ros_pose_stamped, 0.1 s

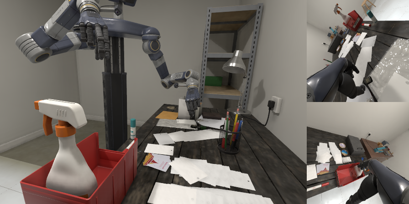R 551 -217 368, 0 0 -100, 100 0 0, 96, tips 15 -12 123, 23 106 124, 6 106 125, -10 40 66, -21 39 60. L 456 283 85, 20 15 -97, -61 79 -1, 24, tips 15 -19 124, 16 -74 125, 6 -44 74, -10 -40 66, -21 -39 60. Camera 1085 -314 338, -85 47 -22, 48 88 2
right_pose: {position: {x: 0.5510, y: -0.2165, z: 0.3683}, orientation: {x: -0.707, y: -0.707, z: 0.001, w: 0.001}}
right_gripper: {position: 0.0960}
right_thumb: {thumb_x: 0.0150, thumb_y: -0.0123, thumb_z: 0.1230}
right_index: {index_x: 0.0233, index_y: 0.1055, index_z: 0.1243}
right_middle: {middle_x: 0.0059, middle_y: 0.1063, middle_z: 0.1253}
right_ring: {ring_x: -0.0095, ring_y: 0.0400, ring_z: 0.0664}
right_little: {little_x: -0.0210, little_y: 0.0394, little_z: 0.0599}
left_pose: {position: {x: 0.4557, y: 0.2831, z: 0.0853}, orientation: {x: -0.323, y: 0.938, z: 0.037, w: 0.119}}
left_gripper: {position: 0.0245}
left_thumb: {thumb_x: 0.0154, thumb_y: -0.0193, thumb_z: 0.1244}
left_index: {index_x: 0.0155, index_y: -0.0738, index_z: 0.1253}
left_middle: {middle_x: 0.0063, middle_y: -0.0437, middle_z: 0.0742}
left_ring: {ring_x: -0.0102, ring_y: -0.0399, ring_z: 0.0661}
left_little: {little_x: -0.0213, little_y: -0.0387, little_z: 0.0596}

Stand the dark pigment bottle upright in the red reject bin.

right_pose: {position: {x: 0.5513, y: -0.2166, z: 0.3682}, orientation: {x: -0.707, y: -0.707, z: 0.000, w: 0.001}}
right_thumb: {thumb_x: 0.0149, thumb_y: -0.0120, thumb_z: 0.1231}
right_index: {index_x: 0.0233, index_y: 0.1056, index_z: 0.1243}
right_ring: {ring_x: -0.0096, ring_y: 0.0398, ring_z: 0.0670}
right_little: {little_x: -0.0208, little_y: 0.0394, little_z: 0.0598}
left_pose: {position: {x: 0.4497, y: 0.2858, z: 0.0697}, orientation: {x: -0.294, y: 0.947, z: 0.038, w: 0.126}}
left_gripper: {position: 0.0243}
left_thumb: {thumb_x: 0.0153, thumb_y: -0.0195, thumb_z: 0.1243}
left_index: {index_x: 0.0155, index_y: -0.0741, index_z: 0.1253}
left_middle: {middle_x: 0.0065, middle_y: -0.0438, middle_z: 0.0750}
left_ring: {ring_x: -0.0103, ring_y: -0.0401, ring_z: 0.0661}
left_little: {little_x: -0.0217, little_y: -0.0388, little_z: 0.0603}
